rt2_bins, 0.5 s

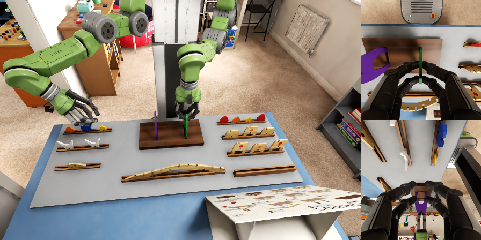R 451 -381 148, 0 57 -82, -100 0 0, 17, tips 18 -16 146, 18 16 146, -18 16 146, -18 -16 146. L 455 -9 143, 0 0 -100, 2 100 0, 0, tips 18 7 146, 18 -9 146, -18 -8 146, -18 7 146. Base. Camera 987 -115 698, -67 10 -74, 11 99 4

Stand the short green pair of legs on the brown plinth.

0 128 128 128 128 128 128 220 128 128 128 128 128 128 128 128 128 128 128 128 128 128 117 128 128 128 255 128 128 128 128 128 128 128 128 128 128 128 128 128 128 128
